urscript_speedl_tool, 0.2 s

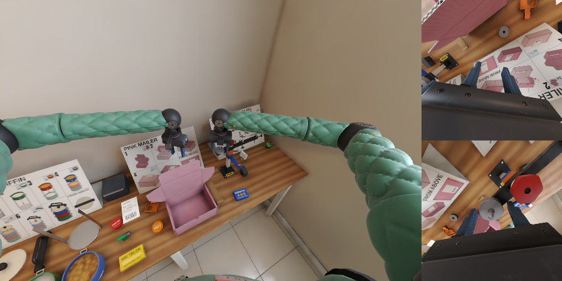R 51 616 570, 2 100 0, 100 -1 -7, 66. L -165 583 516, 0 100 0, -96 0 29, 46. Base. Camera 864, 0 69 72, 100 0 0

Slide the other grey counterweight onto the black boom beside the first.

speedl(in_tool([0.002, 0.000, -0.034, 0.00, 0.00, 0.00]), a=5) # right
rq_move(102) # right
speedl(in_tool([0.036, 0.032, 0.007, 0.01, 0.04, -0.36]), a=5) # left
rq_move(98) # left
set_base([0.000, 0.000, 0.00])
